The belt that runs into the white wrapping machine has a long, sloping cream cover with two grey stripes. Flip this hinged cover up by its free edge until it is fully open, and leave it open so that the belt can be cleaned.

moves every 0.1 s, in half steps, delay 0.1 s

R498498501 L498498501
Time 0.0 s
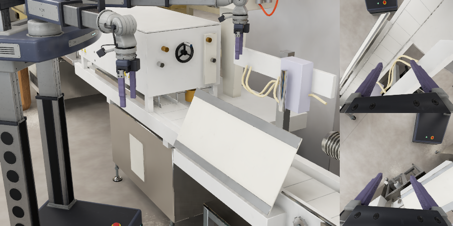C521 R462625612500600500529500596080e446562632 L572625757500600500529500596080e548562765

R496498489496500497500 L500498488496504497500
R492496470490500494500 L502498467492512493500
R489496451482500492500 L502496446487520489500
R486494439478500489500 L500494431482524485500
R485490435477500488500 L499490425480526484500
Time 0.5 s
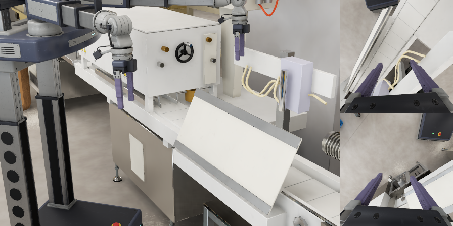C521 R460625604504600491529507596080e444562630 L572625749505600493538504592080e546562762

R484486434475500489500 L497488421480528484500
R485484435475500489500 L496486422480528484500
R484482438475500489500 L493484422480526484500
R484478438475500489500 L488482422480526484500
R482476439475500489500 L485480424481528486500
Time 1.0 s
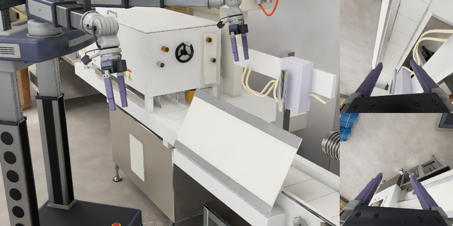C521 R456622587514595471530524592080e435562627 L571622729515595473560513579080e539562756

R483472441474500487500 L482478423481528486500
R482470444474500487500 L479474422480528484500
R481468446475500489500 L475472427480526484500
R480466447475500489500 L472472426480526484500
R481468453478500489500 L473472435482524487500
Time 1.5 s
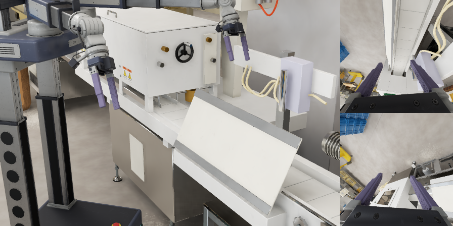C521 R452615572524584451534540585080e426562625 L566617709518586453579515559080e532562749

R484470463481500490500 L477476446484520488500
R490478478487500493500 L484482468489514492500
R496488493 L492490486
hold
hold
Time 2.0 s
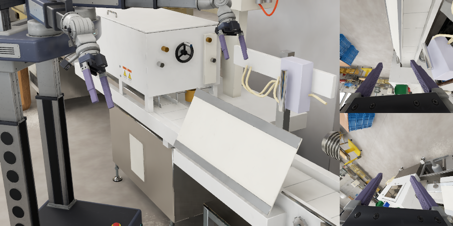C521 R449611565528577442536547580080e420562624 L561613698517580443587514547080e528562745

hold
hold
hold
L498498505
R500496504
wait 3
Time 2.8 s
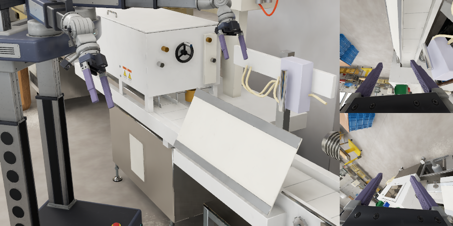C521 R449611565528577442536547580080e420562624 L561613699517580443587515547080e528562746

R499498503
R499504503e502506499 L501504502e500506500
R499512503e500516500 L501514502e500516500
R500524500e500528500 L499526503e500528500
R500534500e502538499 L499536503e498538501
R499544503e502544499 L499546503e499544498
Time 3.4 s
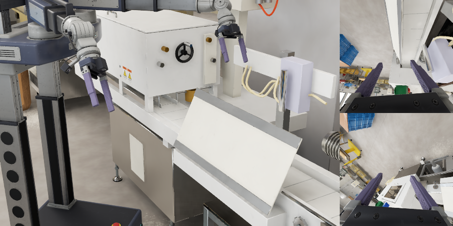C521 R449615565528577442536547580080e420565624 L561617699517580443587515547080e528565746

R499554503e503546496 L501554502e502546495
R499554503e504546495 L501556502e502546495
R500552500e504546495 L499554503e503546496
R499552503e503546496 L499554503e501546497
R499550503e502546499 L498550501e499546498
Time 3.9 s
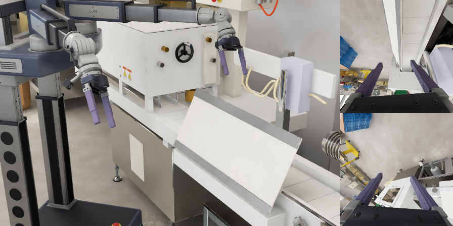C521 R449628565528578443536546581080e421578623 L561630699517581444587514547080e529578745

R499548503e502546499 L500550500e500546500
R500552500e502546499 L499552503e501546497
R501552502e503546498 L499552503e502546499
R499550503e502546499 L499552503e500546500
R499548503e501546502 L501550502e500546500
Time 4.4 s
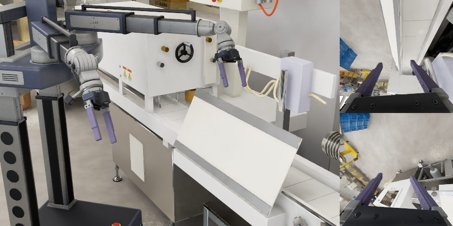C521 R449640565528578444536546581080e421590623 L561642699517581444587514547080e528590745

R498550501e502546499 L501552502e502546499
R500552500e502546499 L499552503e502546499
R501550502e502546499 L499552503e500546500
R499550503e500546500 L499552503e500546500
R499548503e501546502 L501550502e500546500
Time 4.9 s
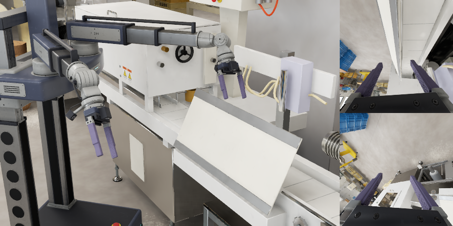C521 R449653565528578444536546581080e421603623 L561655699517581444587514547080e528603745

R498550501e500546500 L500550500e500546500
R499546503e501546502 L498546501e498546501
R499538503e497546506 L499540503e497546506
R501526502e498534505 L499528503e498534505
R500512500e501516502 Le499516503
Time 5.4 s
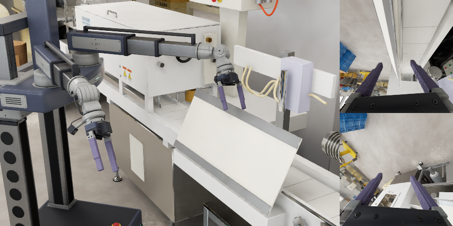C521 R449664565528577442536547580080e420615624 L562666699517580443587515547080e528615746

Re500504500 L498500501
hold
hold
L495498498500500500460
R499498503 L488498495499500498460
L481492490496498497460
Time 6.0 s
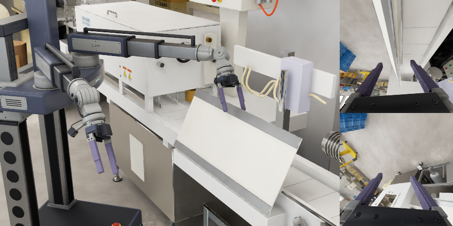C521 R449665565528577442536547580080e420617624 L561667699517580443587515547080e528617746

L474488487492498498500
L468480484488498495500
L464474481484498493460
L454470475483498491460
L440470467485498490460
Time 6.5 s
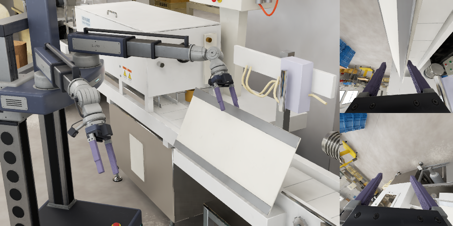C521 R449665565528577442536547581080e421617624 L556664696522575437587515547055e519617746

L431474463488500486462
R498498501 L425478460493500483500
L421486457502500478500
L416492455510500474500
L416500455517500472500
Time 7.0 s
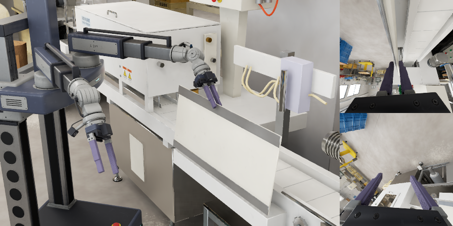C521 R449665566528577442536547580080e420617624 L541659687533566433588505548010e499617743

L416504455522500474500
R498498501 L419510458526498476500
L423514460529496479500
L432518465534494483500
L437520469534494488500
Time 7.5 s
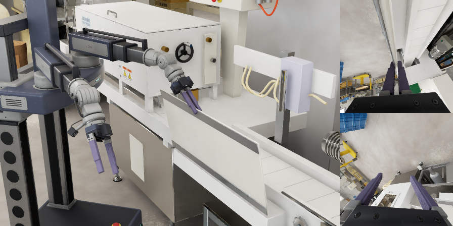C521 R449665565528577442536547580080e420617624 L521661677549569447585476547007e473617728

L446522473535490492500
L453520478535488497500
L463516484531488499500
L473512488525490500540
L483506494516494500540
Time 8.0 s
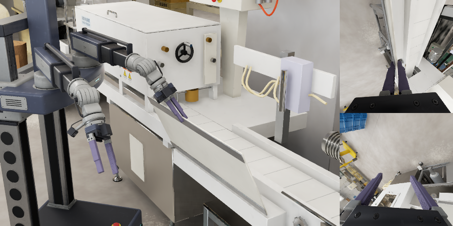C521 R449665565528577442536547580080e420617624 L509666671557578475579456543007e459617708

L491502496507496501540
L496500500501498502540
L501500502500500500540
L502498503500500500540
L501498502500500500540
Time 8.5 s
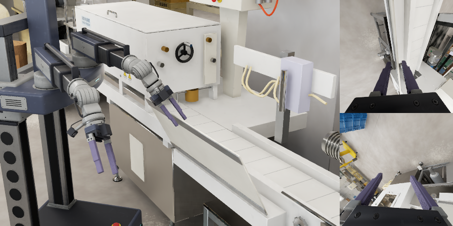C521 R449665565528577442536547581080e420617624 L506667670558580482578453542035e458617703

L499498503500500500536
hold
hold
hold
hold
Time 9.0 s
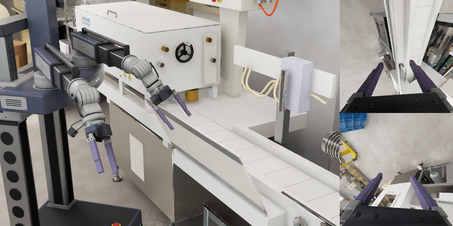C521 R449665565528577442536547581080e420617624 L506667670558580483578453542080e457617703

L501500502
R501506502e500510500 L501508502e500510500
R501524502e500528500 L501526502e500528500
R501542502e502542499 L501544502e502542499
R501550502e503548496 L501552502e504548500
R501550502e503546496 L501552502e504546500
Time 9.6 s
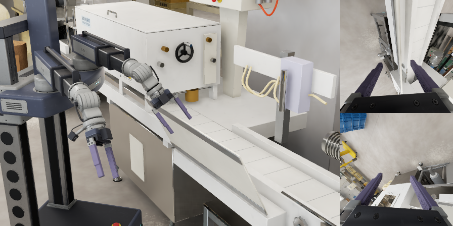C521 R449670565528577442536547581080e420622624 L506672670558580483578453542080e458622703

R499544503e500546500 L499546503e500546500
R499532503e499538503 L499534503e497538502
hold
hold
hold
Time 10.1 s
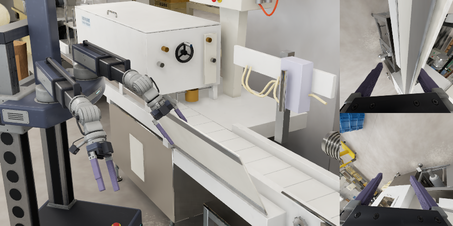C521 R449680565528577442536547580080e420632624 L506682670558580483578453542080e458632703

hold
R501498502 L497500499
L482504492500500504500
L462510482500498509500
L445516471502498515500
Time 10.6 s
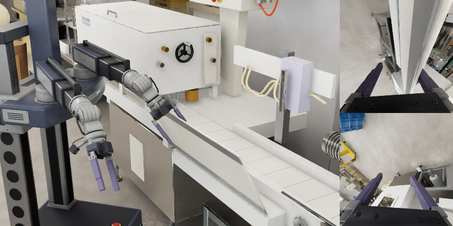C521 R449680565528577442536547580080e420632624 L505682669557580483578454542080e457632702

L428522462503498521500
L418526456501496527500
L418528456501494531500
L423528460502494536500
L433526466503496535500
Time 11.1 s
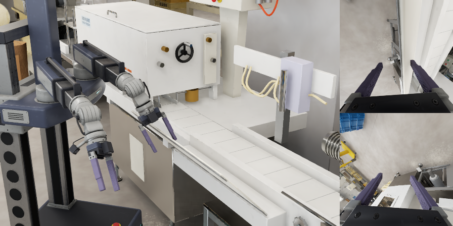C521 R449680565528577442536547580080e420632624 L489688660542590486584468544080e452632692

L445520471502496533500
L458512478501496527500
L474506487502498520500
L484502493501498513500
L492500498
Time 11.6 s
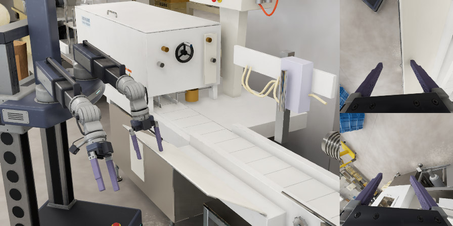C521 R449680565528577442536547580080e420632624 L476693653518598490588488547080e454632683

hold
hold
hold
L506494506489500497500
L513488511477502492500
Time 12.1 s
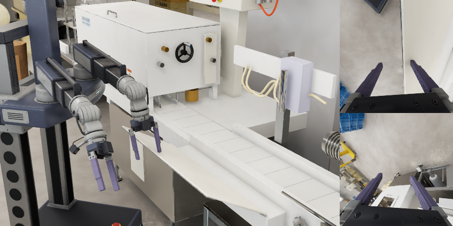C521 R449680565528577442536547580080e420632624 L475693653516598490588491547080e454632682

L524480519468502488500
L534474524467502486500
L546468534464502485500
L555464541464502485500
L564458549464500485500
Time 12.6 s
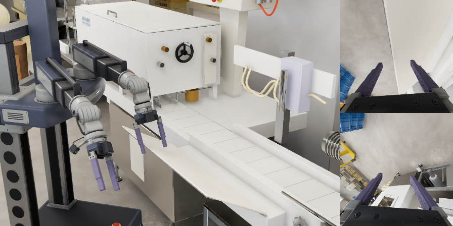C521 R449680565528577442536547580080e420632624 L482689657524591466588495548080e455632701

L570454555464500485500
L574454559467502486500
L574454559471502489500
L567460554476500490500
L552468544482500492500
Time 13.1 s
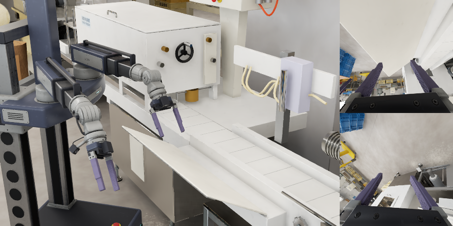C521 R449680565528577442536547580080e420632624 L500678671533574441588499547080e463632728

L531480526490500494500
hold
hold
hold
hold
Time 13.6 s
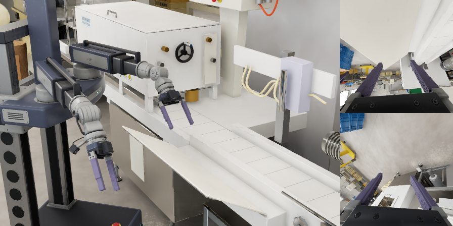C521 R449680565528577442536547580080e420632624 L507674677535567435588500548080e467632736

hold
hold
hold
hold
hold
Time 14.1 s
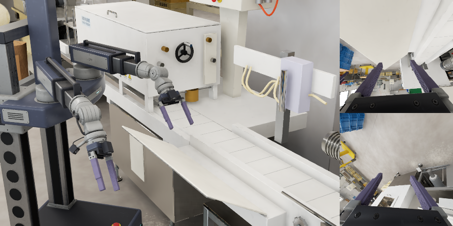C521 R449680565528577442536547580080e420632624 L507674677536567435588500548080e467632736

hold
hold
hold
hold
hold
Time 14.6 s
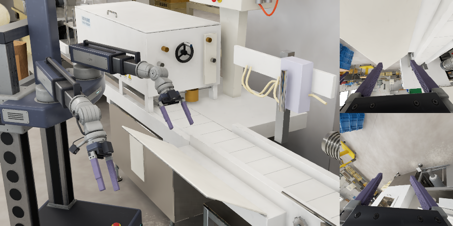C521 R449680565528577442536547580080e420632624 L507674677536567435588500548080e467632736

done
